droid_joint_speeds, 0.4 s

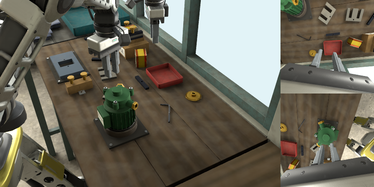R joints 142 -14 -119 90 -30 63 122, 315 118 220, 0 0 -100, -75 -66 0, 20. L joints 121 54 -116 89 108 -90 31, 474 321 216, 0 0 -100, 0 100 0, 34. Torso joints 373. Base. Camera 326 -605 679, 8 79 -60, 99 -12 -3

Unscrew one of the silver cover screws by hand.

[-0.03, -0.03, 0.01, -0.03, -0.02, 0.01, 0.28, 0.82, 0.00, 0.00, 0.00, 0.00, 0.00, 0.00, 0.00, 0.69, 0.000, 0.000, 0.000, 0.000]
